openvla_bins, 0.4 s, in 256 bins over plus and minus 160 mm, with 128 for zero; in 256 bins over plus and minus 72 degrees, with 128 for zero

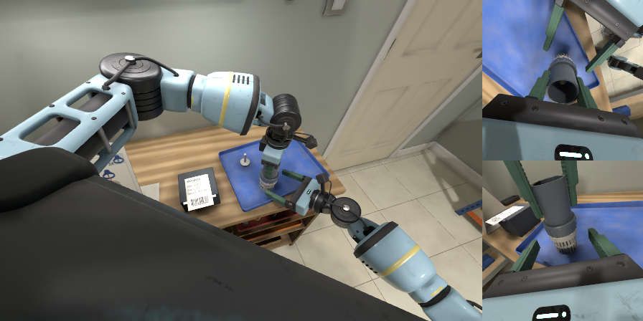R 122 75 611, -76 -32 56, 62 -61 49, 95. L 96 23 582, -1 62 79, -41 72 -57, 48. Base. Head 23 52. Camera 585, 0 -62 -78

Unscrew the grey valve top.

106 119 144 128 128 128 190 128 128 128 128 128 128 88 128 128 128 128 128
